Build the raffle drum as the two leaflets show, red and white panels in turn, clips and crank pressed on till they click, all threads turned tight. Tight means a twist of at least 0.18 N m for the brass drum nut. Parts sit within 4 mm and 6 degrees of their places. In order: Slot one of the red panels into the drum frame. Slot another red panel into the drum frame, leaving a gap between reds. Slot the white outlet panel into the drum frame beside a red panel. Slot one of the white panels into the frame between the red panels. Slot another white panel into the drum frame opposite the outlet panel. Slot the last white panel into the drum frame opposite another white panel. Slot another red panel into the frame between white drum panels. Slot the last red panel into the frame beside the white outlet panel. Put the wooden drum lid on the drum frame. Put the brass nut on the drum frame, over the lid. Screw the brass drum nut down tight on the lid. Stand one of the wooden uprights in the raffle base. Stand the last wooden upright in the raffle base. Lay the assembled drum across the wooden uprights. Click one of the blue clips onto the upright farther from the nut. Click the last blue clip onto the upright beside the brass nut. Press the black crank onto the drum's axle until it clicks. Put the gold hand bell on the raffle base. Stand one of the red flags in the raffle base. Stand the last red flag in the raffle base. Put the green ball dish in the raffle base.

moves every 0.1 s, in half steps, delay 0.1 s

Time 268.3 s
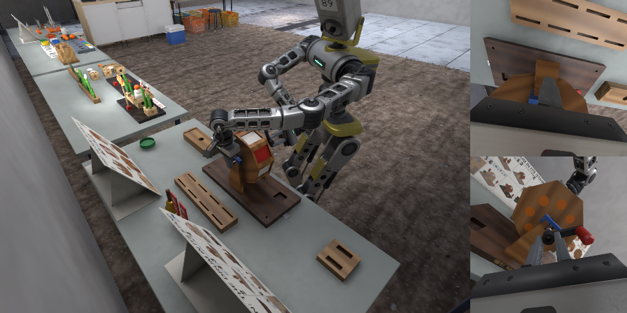C539 R535654468423500436466415540023e538612547 L494657433513598511436500577000e558600433

R491502497493496497500e493516517
R489502496e494514515
R491500493e498512511
R493498493e499512508
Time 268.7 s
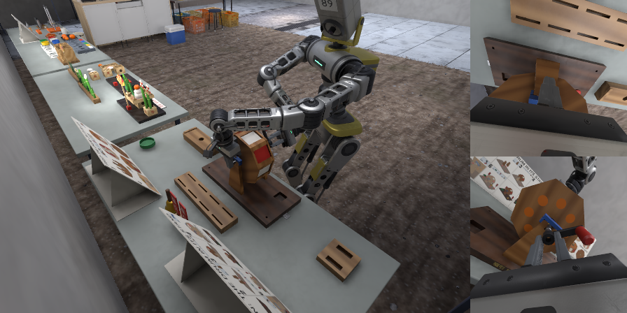C539 R533655467424499435464417542023e537615549 L494657433513598511436500577000e558600433

R493500493e499514508
R493500493e499514508
R491500495e499512508
R491500493e499512508 L502500502
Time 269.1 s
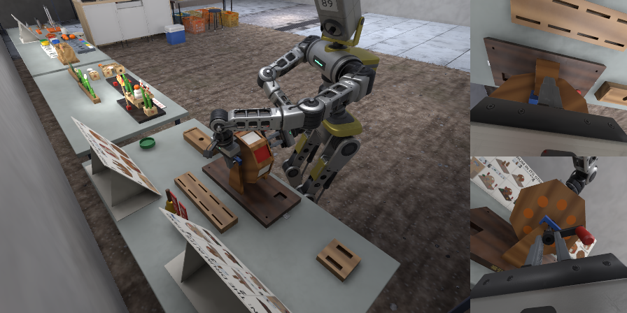C539 R532655466424499435464417543023e537618551 L494657433513599511436500577000e558600433

R491502493e501514508
R491502493e501512508 L505500503
R491502493e501512508 L505500505
R489500494e501512506 L510500508
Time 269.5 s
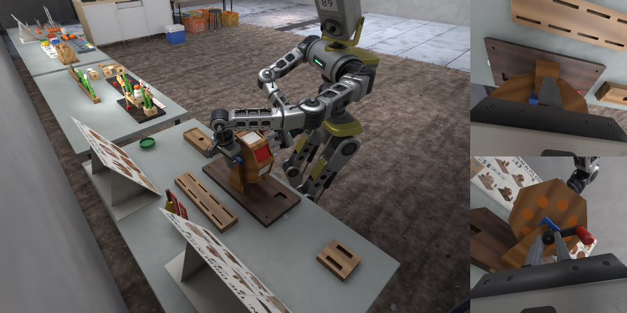C539 R531655464424499434464417543023e537620553 L494657433512599511436500577000e559600432

R485500493e501512506 L512500512
R482500489e501512506 L517500515
R480502487e503510504 L518500519
R500500500500500500500e500498500 L500500500500500500500
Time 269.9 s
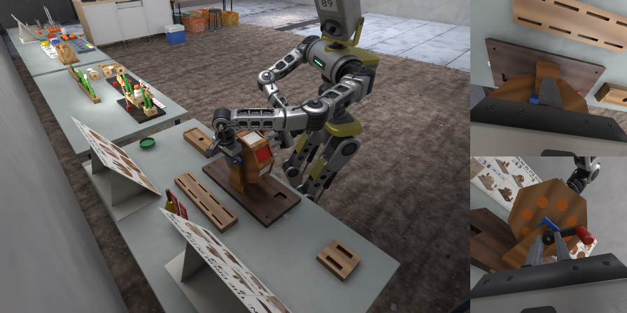C539 R531654464425499434464417543023e537623555 L495657433510599509435500576000e561600430

R496502503
hold
hold
hold
